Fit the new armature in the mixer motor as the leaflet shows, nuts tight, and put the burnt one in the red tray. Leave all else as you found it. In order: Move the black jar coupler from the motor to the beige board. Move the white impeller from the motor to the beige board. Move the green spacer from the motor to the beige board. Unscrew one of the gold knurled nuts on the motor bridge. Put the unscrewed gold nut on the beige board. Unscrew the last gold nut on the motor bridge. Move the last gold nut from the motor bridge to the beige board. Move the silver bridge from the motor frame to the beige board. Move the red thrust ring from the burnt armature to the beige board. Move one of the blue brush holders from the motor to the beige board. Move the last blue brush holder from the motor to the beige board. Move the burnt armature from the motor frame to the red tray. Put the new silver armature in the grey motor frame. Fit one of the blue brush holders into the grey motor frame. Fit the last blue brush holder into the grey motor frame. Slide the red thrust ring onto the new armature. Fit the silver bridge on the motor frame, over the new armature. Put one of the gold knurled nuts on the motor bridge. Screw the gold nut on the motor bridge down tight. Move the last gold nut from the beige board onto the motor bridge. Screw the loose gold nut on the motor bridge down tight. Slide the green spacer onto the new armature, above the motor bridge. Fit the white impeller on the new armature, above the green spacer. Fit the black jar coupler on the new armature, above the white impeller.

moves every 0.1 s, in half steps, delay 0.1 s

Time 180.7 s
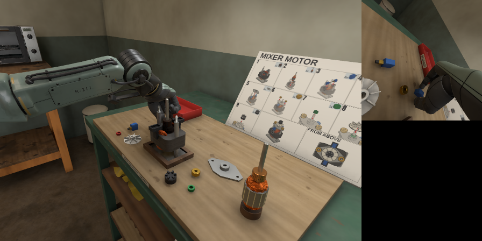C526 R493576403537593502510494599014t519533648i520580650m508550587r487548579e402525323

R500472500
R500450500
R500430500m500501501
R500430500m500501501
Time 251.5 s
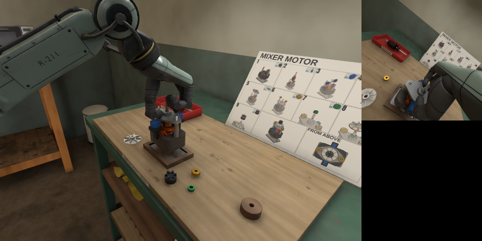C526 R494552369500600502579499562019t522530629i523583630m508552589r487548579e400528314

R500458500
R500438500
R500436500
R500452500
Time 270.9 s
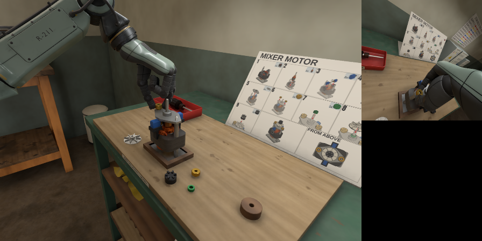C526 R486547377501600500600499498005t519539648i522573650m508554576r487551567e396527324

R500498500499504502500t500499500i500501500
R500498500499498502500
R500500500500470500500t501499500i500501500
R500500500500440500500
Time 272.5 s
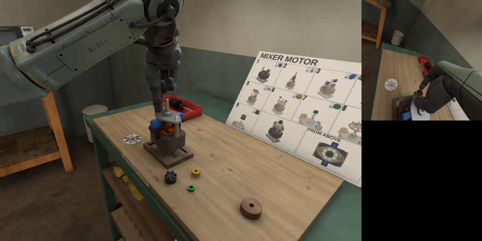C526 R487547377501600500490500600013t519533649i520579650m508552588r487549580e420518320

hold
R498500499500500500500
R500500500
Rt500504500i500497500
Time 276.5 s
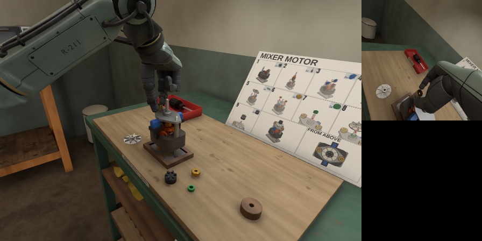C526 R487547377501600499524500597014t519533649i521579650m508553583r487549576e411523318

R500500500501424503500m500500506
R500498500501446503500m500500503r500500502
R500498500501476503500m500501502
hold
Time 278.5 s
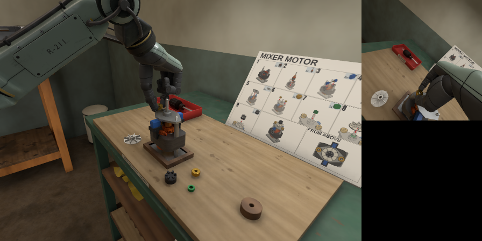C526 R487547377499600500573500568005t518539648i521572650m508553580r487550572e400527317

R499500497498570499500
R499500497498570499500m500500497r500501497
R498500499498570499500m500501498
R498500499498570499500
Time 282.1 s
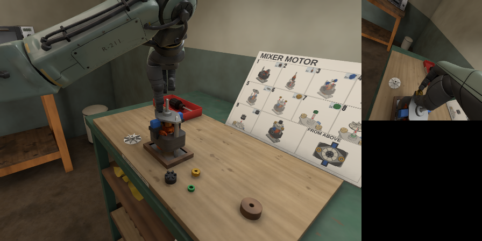C526 R487547377500600500485500599007t519537649i521574651m508553589r487548580e420518320

R500502500500520500500t501517495i502486495m500500496r500500496
R500500500500550500500t501518495i502486495
R498500499500568500500m500500496r500500496
R500500500500576500500t503516495m500500496
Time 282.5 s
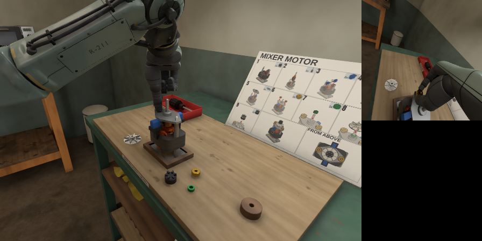C526 R487547377500600500517500599004t517540648i521573650m508553585r487549575e412522318

R503500499498578499500m500500496r500500497
R501500498499576497500t506516496m500500496r500501497
R501500498501572498500
R500500500501572498500m500500496r500501497
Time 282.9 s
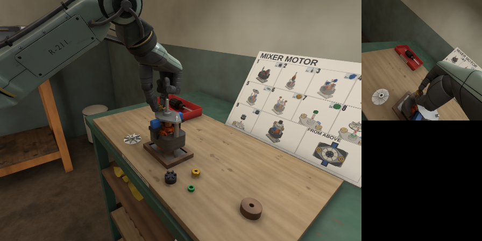C526 R487547377499600500569500572004t518540649i522573650m508553580r487549571e400527317

R500500500498572499500
R500500500498570499500t504516495m500501497r500501497
R500500500498570499500
R500500500500570500500
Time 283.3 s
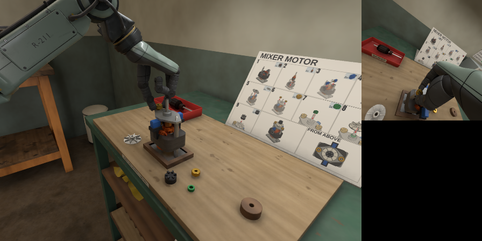C526 R487547377500600500597500525005t519540649i521573650m508554576r487550568e396528320

R500500500500558500500m500500499r500501499
R500500500498530499500
R500500500498508499500
hold
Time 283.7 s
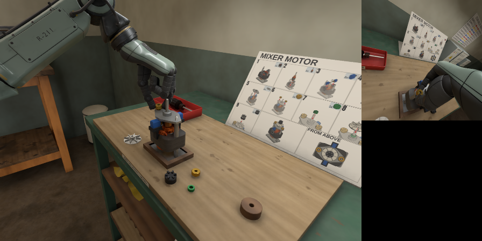C526 R486547377500600500600500498005t519540649i521573650m508554576r487551567e396527323

hold
R501500498500504500500t503510498i501492498
R501500498500506500500t500502500i500499500
R500498500500504500500t500499500i500501500
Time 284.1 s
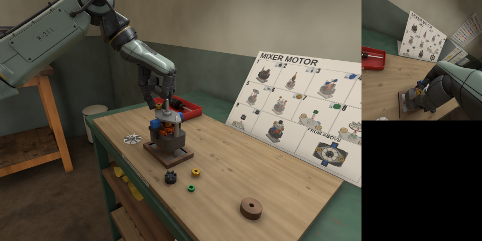C526 R486547377500600500600500496006t519539649i521574650m508554576r487551567e396527324

R500498500500498500500
R502500501500470500500t500499499i500501499
R502500501500440500500i500501500
R501498498500430500500t500497500i499504500
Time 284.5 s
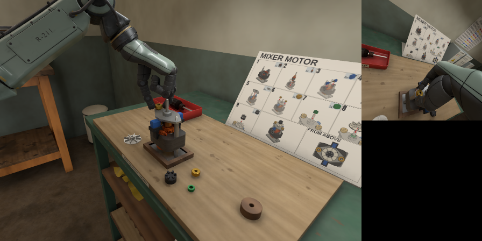C526 R487547377500600500598500518009t519537649i521575650m508554576r487551567e396528321

R501498498500428500500t500495500i499505500m500499506r500498505
R500500500502428501500t501496500m500498509r500499506
R502500501502428501500t501498500i500501500m500499510r500499508
R502498501502426501500r500499507
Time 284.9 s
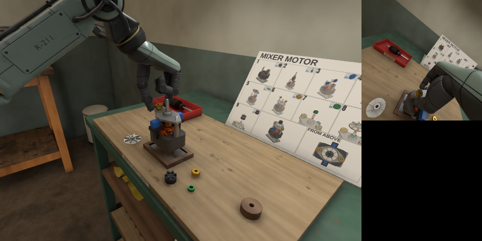C526 R487547377500600499574500567014t519533649i521580650m509552584r487550573e399527317

R500498500502426501500m499501504r500499506
R500500500502424501500m499500503
R500500500502420501500
R502498501499420502500m500500502
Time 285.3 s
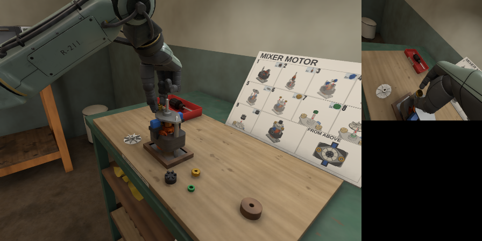C526 R487547377501600500524500597014t519533649i521580650m508552588r487549579e410523317

R502498501499426502500
R500498500501446503500r500499500
R500498500501476503500
hold
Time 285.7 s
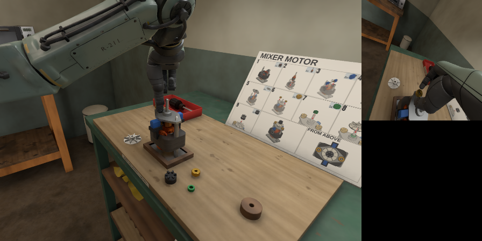C526 R487547378500600500485500599014t519533649i521580650m508552589r487548579e420517320

R498498499500500500500
hold
Rt500501500i499501500
R500502500t500504500i500497500
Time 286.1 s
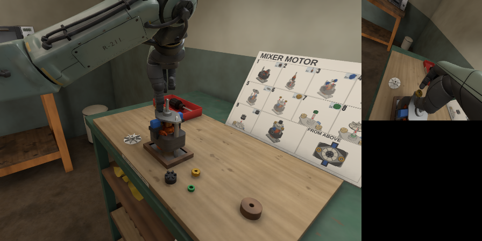C526 R487547377500600500485500599014t519533649i521580650m508552589r487548579e420517320

R500504500t500505500i500496500
Rt500505500
Rt500505500i500496500
Rt500499500i500496500
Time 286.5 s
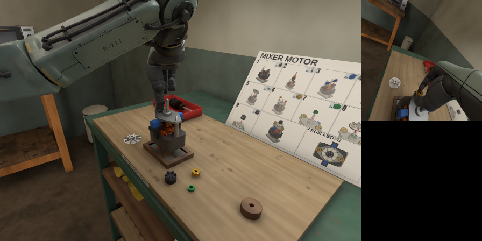C526 R487547377500600500485500599008t519537649i521576650m508552590r487548579e420517320

Ri500496500
R500502500500520500500t500505499
R500502500500550500500t501512497i501492497m500500497r500501498
R499500497500568500500t501517495i502487495m500500496r500500496
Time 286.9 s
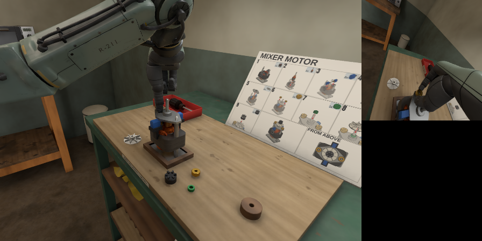C526 R487548377500600500503500600006t519538649i521573650m508552589r487548579e416520319

R498500499500576500500t502516495i502487495
R500500500501578498500m500500496r500500497
R500498500501576498500t504514496i502487496m500500496r500500497
R498498499499574497500t505515496m500500496r500500497
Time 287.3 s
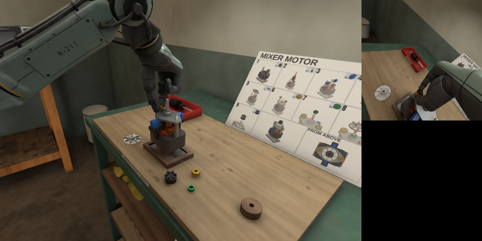C526 R487548377499600500558500582004t517540648i521573649m508553584r487549574e403526317

R500498500499574497500m500500496r500501497
R500498500500572500500m500500496r500501497
R500498500500572500500
R500500500498570499500m500500497r500501497
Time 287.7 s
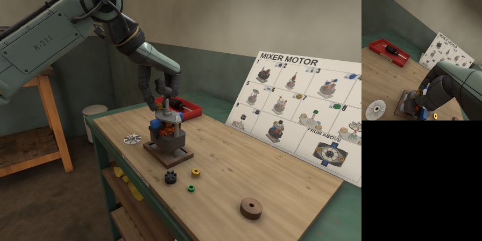C526 R487548377499600501592501538004t518540648i521573650m508553579r487549571e396528319

R499498502499570497500
R499498502499560497500m500501498r500501498
R500498500498532499500
Rm500501499r500501499
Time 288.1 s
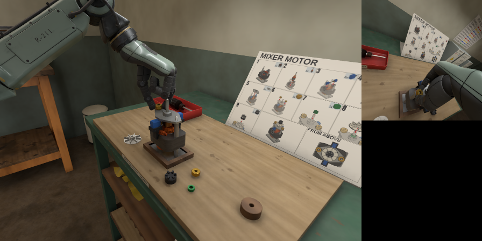C526 R486548377500600501600500498004t518540648i521573650m508554577r487551568e396527323

R502498501
hold
hold
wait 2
R502498501
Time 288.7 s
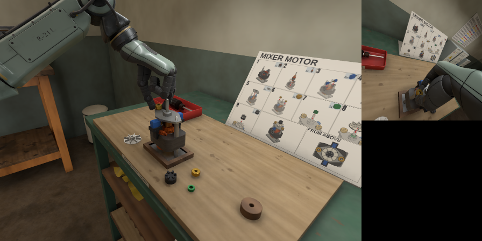C526 R487548377500600500600500498005t518540648i521573650m508554576r487551568e396527323

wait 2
R502498501500504500500t503509498i501492498
R502498501500508500500t500502500i500499500
Rt500499500i500501500
R500498500500496500500
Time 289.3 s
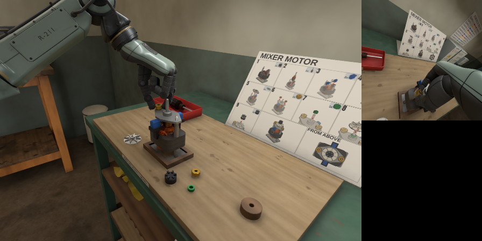C526 R487547377500600500600500495007t518538649i521573650m508554576r487551568e397527324

R500498500500470500500i500501500
R500498500500442500500t501500500i500501500
R501500498500430500500t501497500i500504500
R501500498502428501500t500497499
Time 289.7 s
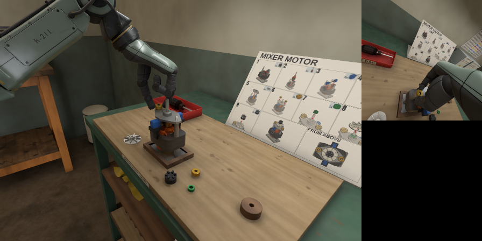C526 R487547377500600499595500531010t519536649i521575650m508554576r487551568e396528320

R502500501502428501500i499503500
R502500501502428501500t500498500i499501500m500499505r500498505
R500500500502428501500m500498509r500499506
R500500500502426501500t501499500r500499506
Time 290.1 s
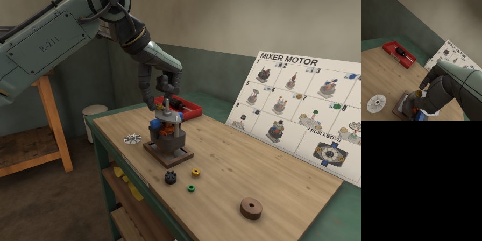C526 R487547377500600500564500577014t518533649i520578650m508552581r487550572e402527317

R500500500500424500500t501500500i500501500m500501505r500499507
R500500500499420502500m500501504
R500500500501422503500r500499504
R500500500501426503500m500500503
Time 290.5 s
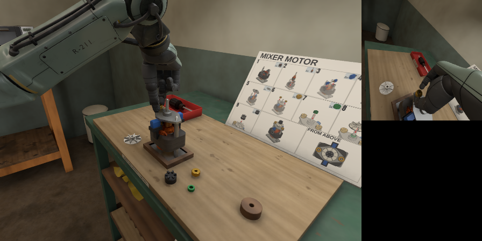C526 R487547378501600500510500600014t519533649i521579650m508553587r487549578e414521318

R500498500499446502500r500500501
R500498500499476502500m500500502
R498500499
hold
